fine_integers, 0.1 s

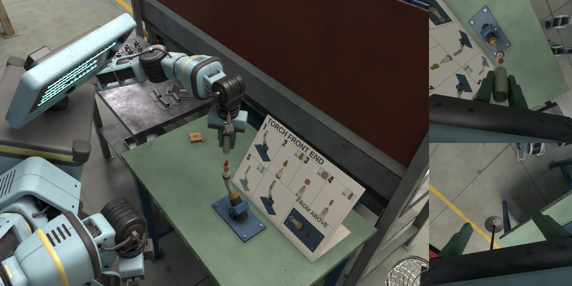R 278 -414 285, 0 0 -100, 0 100 0, 110. L 562 -34 297, 1 0 -100, -93 38 -1, 25. Base. Camera 380 -843 1090, 13 71 -69, 99 -17 0
27786,-41446,28533,-4,-31415,3,11000,56181,-3446,29680,-17529,26034,-98,2521,0,0,0

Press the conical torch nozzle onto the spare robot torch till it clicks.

27805,-41386,28547,-4,-31417,-2,11000,56125,-4346,28280,-17535,26038,-150,23,-6,17,1
